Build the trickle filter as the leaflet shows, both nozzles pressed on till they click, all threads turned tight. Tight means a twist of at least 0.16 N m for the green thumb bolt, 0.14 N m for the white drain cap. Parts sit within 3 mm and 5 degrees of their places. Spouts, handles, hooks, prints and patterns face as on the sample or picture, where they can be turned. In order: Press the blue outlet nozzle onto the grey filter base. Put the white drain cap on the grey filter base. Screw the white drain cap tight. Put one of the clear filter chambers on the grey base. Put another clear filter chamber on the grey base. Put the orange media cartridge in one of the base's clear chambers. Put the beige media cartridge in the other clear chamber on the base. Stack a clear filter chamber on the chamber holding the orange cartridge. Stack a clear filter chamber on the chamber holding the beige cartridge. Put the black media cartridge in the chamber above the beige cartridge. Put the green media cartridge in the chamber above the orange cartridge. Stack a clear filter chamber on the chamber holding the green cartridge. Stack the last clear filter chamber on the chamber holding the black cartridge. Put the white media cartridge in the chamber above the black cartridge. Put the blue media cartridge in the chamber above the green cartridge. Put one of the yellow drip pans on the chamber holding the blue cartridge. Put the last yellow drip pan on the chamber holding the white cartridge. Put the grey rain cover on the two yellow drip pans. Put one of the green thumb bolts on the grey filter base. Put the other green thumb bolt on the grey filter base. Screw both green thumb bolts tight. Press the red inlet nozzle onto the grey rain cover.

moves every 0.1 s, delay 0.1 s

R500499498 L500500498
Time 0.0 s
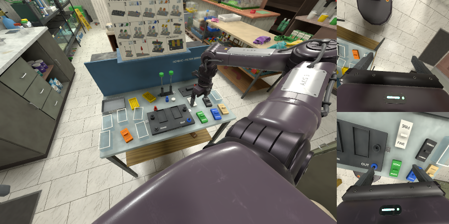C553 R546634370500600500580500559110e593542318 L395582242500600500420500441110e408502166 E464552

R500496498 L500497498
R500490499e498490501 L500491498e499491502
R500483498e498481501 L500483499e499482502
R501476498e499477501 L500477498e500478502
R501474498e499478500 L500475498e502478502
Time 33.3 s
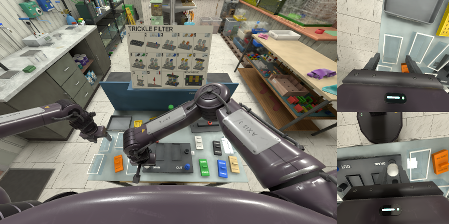C554 R470670283500600499400500501031e532566303 L400665316501600500600499508074e374555259 E500552

L499507499500502500500e502505502
L501503499501501500500
hold
hold
L501499499
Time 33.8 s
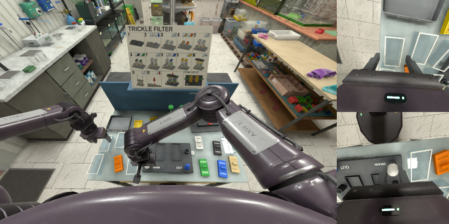C554 R470671283500600499400500501031e533567303 L399667316500600500600500506074e374557259 E500552

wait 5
R502500499 L502499499
L502498499
hold
hold
R501500499
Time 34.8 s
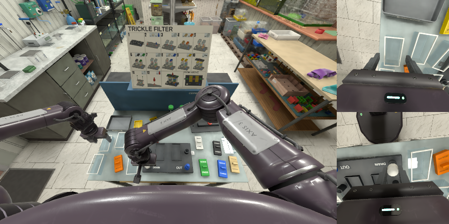C554 R470671283500600499400500501031e533567303 L400667316500600500600500506074e373557259 E500552

R502504499501500500500
R503508499e501510498
R502509498e504514498
R502509499e503513498
R502509499
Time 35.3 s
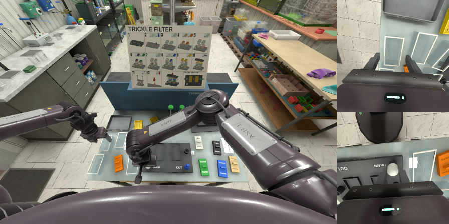C554 R471675283500600500400500501031e534573302 L400668316500600500600500506074e374557259 E500552

R501508499
hold
hold
hold
R502500499500520500500
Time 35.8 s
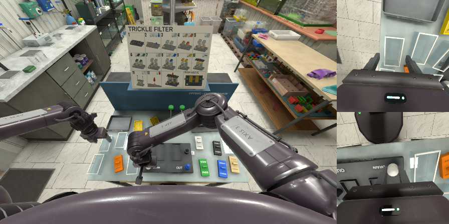C554 R471677283500600500400500501031e534574301 L400667316500600500600499506074e374557259 E500552

R502500499500540500500
R502500499500547500500
R502500499500548501500
R502500499500549501500
R502500499500548500500
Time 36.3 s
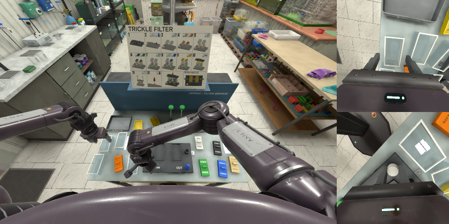C554 R471677283500600500434500576031e539583300 L400667316501600500600499506074e374557259 E500552

R501500499500548501500e502507497
R501500499500548501500e500501499
R501500499500548500500e497498500
R501500499500548500500e499500500
R502500499500548501500e499500500
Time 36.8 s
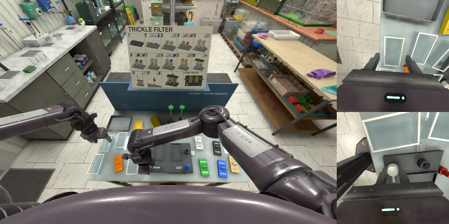C554 R471678283500600500520500598031e539585299 L400668316500600500600500506074e374557260 E500552

R502500499500548501500e501503499
R502500499500548500500
R502500499499544500510
R502500499499527501500
R502500499500510500500
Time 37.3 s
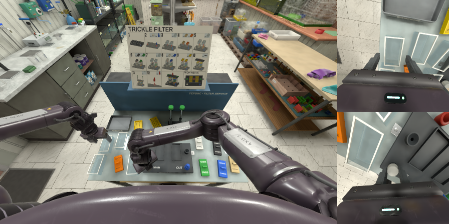C554 R471678283500600500583500555031e541590297 L400668316500600500600500506074e374557259 E500552

hold
R500499499500496501500
R500499499500477501500
R500499499500457500500e494484506
R501499499500448500500
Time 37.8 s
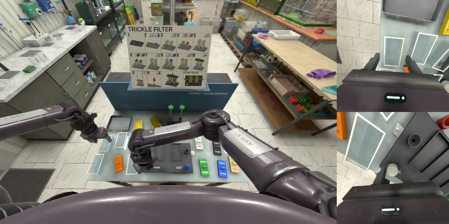C554 R471678283499600500562500579041e539587298 L400668316500600500600500506074e373557259 E500552

R501499499500446500500
R501499498500446500500
R501499499501447500500e489480505
R501499500501446500500
R501499499500446500500
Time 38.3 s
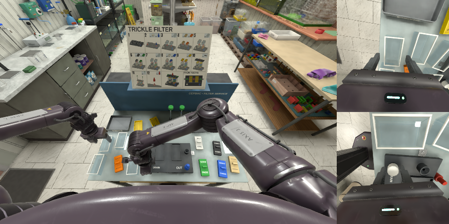C554 R471678283499600501464499593041e535576301 L400667316500600500600500506074e373557259 E500552

R501500499500447500500e495491501
R501500499501447500500e499498500
R501499499501447500500e498501499
R501499499500447500500e500500500
R501499499500446500500e499500500
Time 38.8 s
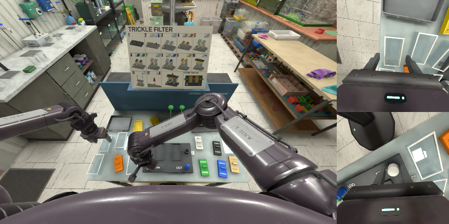C554 R471678283499600500402499519041e534574302 L400668316500600500600500506074e374557259 E500552

R501499499501446500500e499499500
R501499499501447500500e498500499
R501500499500447500500e500502499
R501500499500446500500e499499500
R501499499501446500500e498499500
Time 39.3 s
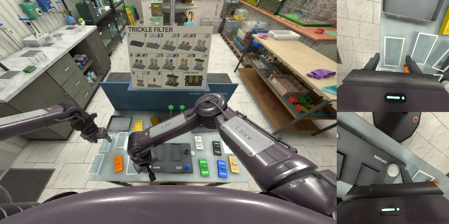C554 R471678283500600500433500426041e534574302 L400668316500600500600500506074e374557260 E500552

R501499499501446500500e499503499
R501499499500447500500e500504499
R501500499500447500500e499498500
R501500499500447500500e499499500
R501499499500446500500e500501500
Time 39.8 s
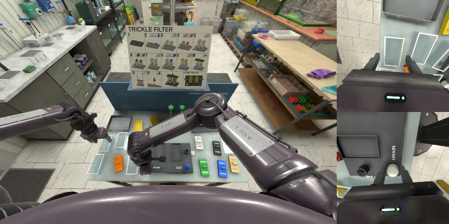C554 R471678283499600500529500404041e534574302 L400668316500600500600500506074e374557259 E500552

R501499499501446500500e501501500
R501499499501447500500e498501499
R501500499500450500500
R501500499500469500500
hold
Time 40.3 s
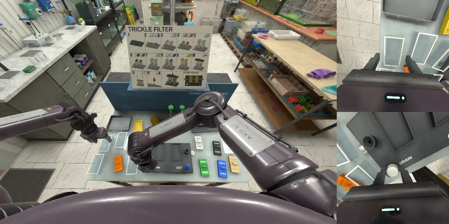C554 R471678283499600500592501461041e533572302 L400668316500600500600500506074e374557259 E500552

R501499499500499500500
R501499499500500500460
hold
hold
hold
hold
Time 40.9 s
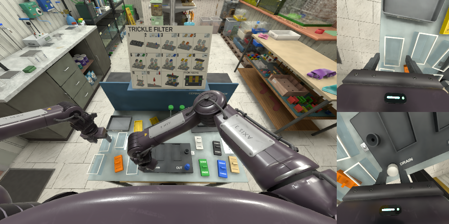C554 R471678283499600500592501462031e533572302 L400668316500600500600500506074e374557259 E500552

hold
R502499499500504500500
R502499499500523500500
R502499499500543500500
R502499499500552500500
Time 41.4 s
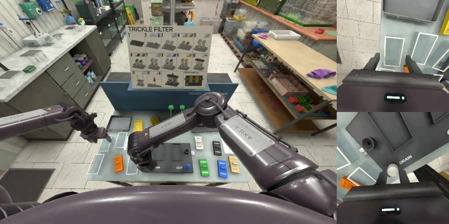C554 R471678283499600501574501433031e535575301 L400668316501600500600499506074e374557259 E500552

R502499499500553500500
R501499499500553501500
R501499499499553501500
R501499499499554501500e505515495
R501499499500554501500e503508497
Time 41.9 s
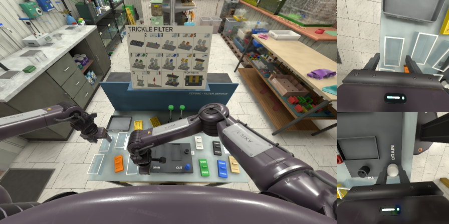C554 R471678283500600501482501402031e539585299 L400668316500600500600500506074e374557259 E500552

R501499499500554500500e500500500
R502499499499553501500e500500500
R502499499500553501500e501500500
R502499499499553501500e499499500
R502499499499554501500e500501500
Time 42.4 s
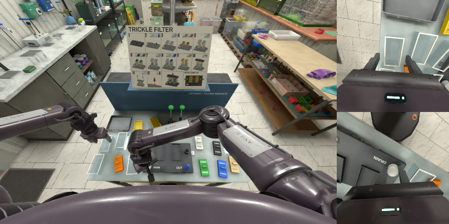C554 R471678283500600501407500464031e539585299 L400668316501600500600499506074e374557260 E500552

R502499499500554501500e499500500
R502499499500553501500e500501500
R502499499500553501500e500500500
R502499499500554501500e500499500
R502499499500554501500e501500500
